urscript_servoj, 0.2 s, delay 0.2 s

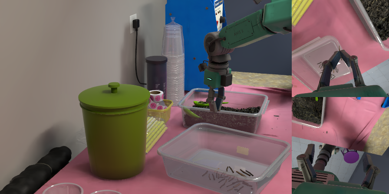R joints 159 19 46 114 -30 -67 55, 366 -130 318, 0 0 -100, 0 -100 0, 116. L joints 132 42 37 103 -63 -62 9, 515 335 143, 4 -4 -100, -51 -86 1, 2. Torso joints 218. Base. Camera 282 1668 645, 31 -89 -32, -95 -32 -2
servoj([2.7810, 0.3289, 0.8074, 1.9909, -0.5286, -1.1748, 0.9595]) # right
rq_move(0) # right
servoj([2.3064, 0.7405, 0.6481, 1.7918, -1.0969, -1.0805, 0.1602]) # left
rq_move(251) # left
set_torso([0.218])
set_base([0.000, 0.000, 0.0000])

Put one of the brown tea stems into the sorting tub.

servoj([2.7798, 0.3297, 0.8058, 1.9913, -0.5302, -1.1740, 0.9586]) # right
servoj([2.3148, 0.8569, 0.5350, 1.7371, -1.1426, -1.0923, 0.1616]) # left
rq_move(255) # left
